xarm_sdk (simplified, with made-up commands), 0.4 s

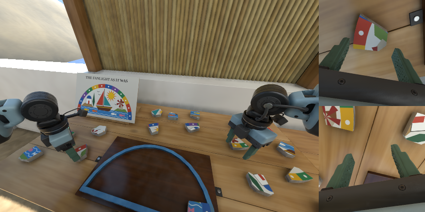R 498 -271 74, -1 0 -100, -93 -36 1, 65. L 457 360 50, -1 0 -100, -67 -75 1, 74. Base. Camera 229 6 425, 83 6 -55, 7 -100 0
right.set_servo_cartesian([498.3, -271.4, 73.5, 179.7, 0.4, -69.1])
right.set_gripper_position(499)
left.set_servo_cartesian([456.7, 359.6, 50.1, 179.6, 0.2, -41.8])
left.set_gripper_position(572)
base.move(0.0, 0.0, 0.0)

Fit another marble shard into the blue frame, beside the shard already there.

right.set_servo_cartesian([554.6, -324.2, 57.8, 179.9, -0.3, -84.5])
left.set_servo_cartesian([456.7, 359.7, 50.3, 179.6, 0.2, -41.8])
base.move(-0.1, 0.0, 0.0)
